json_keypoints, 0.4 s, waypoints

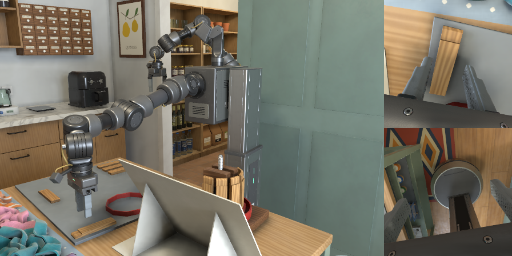R 451 -12 353, 0 0 -100, 0 -100 0, 110. L -11 890 87, 0 1 -100, 97 -23 0, 43. Base. Camera -821 1469 563, 56 -80 -22, -82 -57 0
{"right": {"points": [450.8, -12.1, 472.6, 451.0, 53.1, 352.6, 451.2, -76.9, 352.5]}, "left": {"points": [-10.2, 888.5, 206.6, 20.1, 882.4, 86.5, -41.1, 896.8, 86.8]}, "base": [0.0, 0.0, 0.000]}

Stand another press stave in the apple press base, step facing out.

{"right": {"points": [451.1, -12.4, 472.5, 451.2, 53.0, 352.7, 451.4, -77.0, 352.3]}, "left": {"points": [-10.4, 892.4, 145.1, 20.0, 886.2, 25.0, -41.3, 900.6, 25.2]}}
